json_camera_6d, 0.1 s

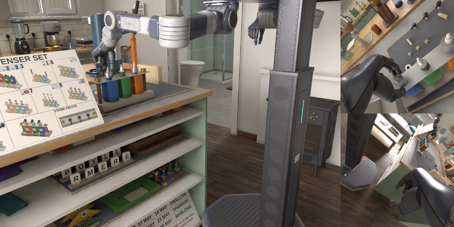R 511 -415 1674, 3 95 31, -67 25 -70, 18, tips 15 24 124, 15 70 126, 7 43 74, -10 40 66, -21 39 59. L -258 -168 1194, 3 95 31, 70 20 -68, 34, tips 15 -22 124, 24 -71 125, 7 -73 125, -10 -42 58, -22 -41 52. Base. Camera 1247, -3 -95 -32
{"right": {"position": [0.511, -0.415, 1.674], "rotation": [0.740, 0.188, -0.646, -0.672, 0.254, -0.696], "gripper": 0.018, "thumb": [0.015, 0.024, 0.124], "index": [0.015, 0.070, 0.126], "middle": [0.007, 0.043, 0.074], "ring": [-0.010, 0.040, 0.066], "little": [-0.021, 0.039, 0.059]}, "left": {"position": [-0.258, -0.168, 1.194], "rotation": [0.709, -0.239, 0.663, 0.704, 0.195, -0.683], "gripper": 0.034, "thumb": [0.015, -0.022, 0.124], "index": [0.024, -0.071, 0.125], "middle": [0.007, -0.073, 0.125], "ring": [-0.010, -0.042, 0.058], "little": [-0.022, -0.041, 0.052]}, "base": [0.000, 0.000, 0.000]}

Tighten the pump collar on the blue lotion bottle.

{"right": {"position": [0.510, -0.415, 1.674], "rotation": [0.740, 0.188, -0.646, -0.672, 0.253, -0.696], "gripper": 0.018, "thumb": [0.015, 0.024, 0.124], "index": [0.015, 0.071, 0.126], "middle": [0.007, 0.043, 0.075], "ring": [-0.010, 0.040, 0.066], "little": [-0.021, 0.039, 0.059]}, "left": {"position": [-0.258, -0.169, 1.195], "rotation": [0.418, -0.302, 0.857, 0.908, 0.100, -0.408], "gripper": 0.036, "thumb": [0.015, -0.022, 0.124], "index": [0.024, -0.073, 0.126], "middle": [0.006, -0.073, 0.125], "ring": [-0.010, -0.041, 0.063], "little": [-0.022, -0.039, 0.056]}, "base": [0.000, 0.000, 0.000]}
